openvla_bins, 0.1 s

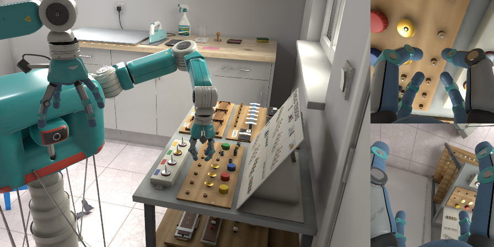R -249 -24 737, -2 91 42, 67 -31 68, 126, tips 0 -73 123, 72 0 123, 0 72 123, -72 0 123. L 55 108 1139, -3 90 43, -74 27 -62, 37, tips 0 25 123, 25 0 123, 0 -25 123, -25 0 123. Base. Camera 1450, 2 -91 -42

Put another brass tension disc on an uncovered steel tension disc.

128 128 128 128 128 128 255 128 128 128 128 128 128 128 128 128 128 128 128 136 139 123 128 129 128 76 128 128 128 128 128 128 128 128 128 128 128 128 128 128 128
